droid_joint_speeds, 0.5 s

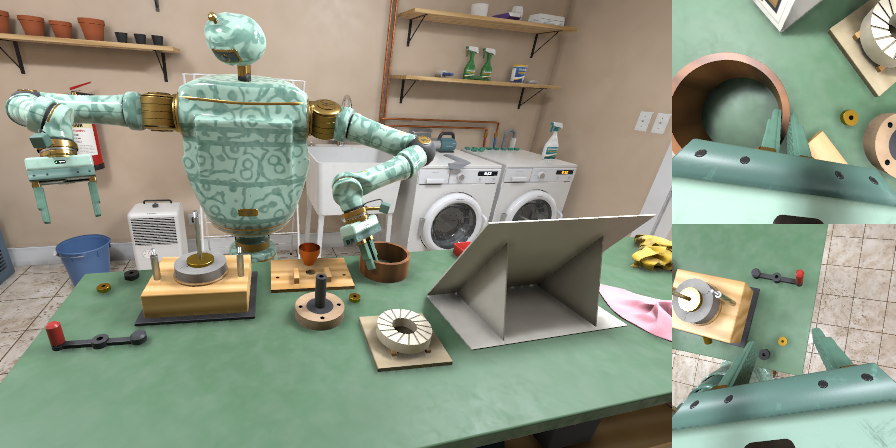R joints 108 89 -98 130 -118 73 -3, 434 -339 196, 45 22 -87, 44 -90 0, 76. L joints 74 65 -94 129 70 -105 -35, 424 337 47, 38 33 -87, 66 -75 0, 10. Torso joints 312. Base. Camera 1195 81 493, -90 18 -39, 17 98 6

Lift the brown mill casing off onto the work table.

[-0.01, -0.05, 0.01, 0.03, -0.04, 0.01, 0.09, 0.31, -0.01, -0.01, 0.00, -0.01, -0.03, 0.02, 0.00, 0.75, 0.000, 0.000, 0.000, 0.000]
